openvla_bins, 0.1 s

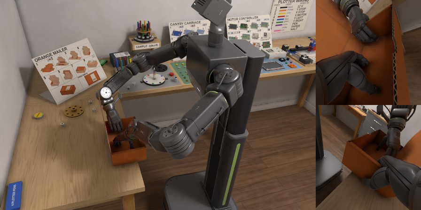R -200 123 1392, 17 76 63, 40 53 -75, 5, tips 13 33 103, 17 51 104, 3 51 103, -11 49 101, -23 52 92. L -158 203 1283, -1 82 57, 82 34 -46, 66, tips 11 0 105, 17 -77 105, 3 -80 104, -10 -82 102, -24 -82 89. Base. Camera 1769, 1 -82 -57

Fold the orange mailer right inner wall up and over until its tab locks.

128 128 128 128 128 128 1 128 128 128 128 128 128 128 128 128 128 128 128 128 128 128 128 128 128 128 128 128 219 128 128 128 128 128 128 128 128 128 128 128 128 128 128 128 128 128 128
